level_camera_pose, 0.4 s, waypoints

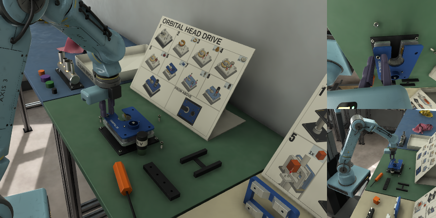R -135 468 747, 1 100 0, 73 0 68, 15. Base. Camera 542, 3 52 85, 100 -5 0
R466617437501600500573500568015 B500500500

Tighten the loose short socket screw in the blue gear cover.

R465617437501600500494500600015
